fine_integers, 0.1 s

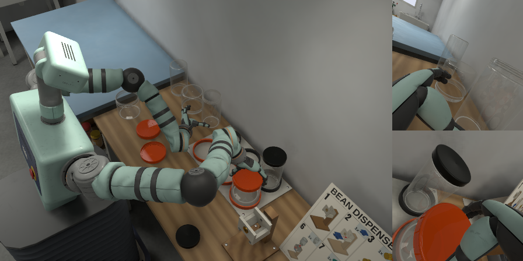R 553 -358 127, -6 -2 -100, 68 -73 -3, 81, tips 13 -19 99, 17 92 101, 3 92 104. L 608 28 75, 95 6 -31, 6 -100 0, 81, tips 13 28 92, 18 -106 93, 4 -107 94. Base. Camera 7 -872 1173, 37 57 -74, 84 -54 0
55297,-35786,12701,-29158,-11552,1010,8060,1294,-1934,9946,1731,9242,10124,287,9204,10398,60793,2812,7465,-25091,-720,-18285,8060,1287,2790,9214,1781,-10627,9255,356,-10665,9417,0,0,0

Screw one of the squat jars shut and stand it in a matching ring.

55449,-35765,11765,-29231,-11575,1167,8060,1162,1466,10517,1523,6250,10473,420,7411,10502,60833,2821,7460,-25099,-724,-18283,8060,1262,2830,9215,1786,-10677,9238,350,-10729,9410,6,-8,-1
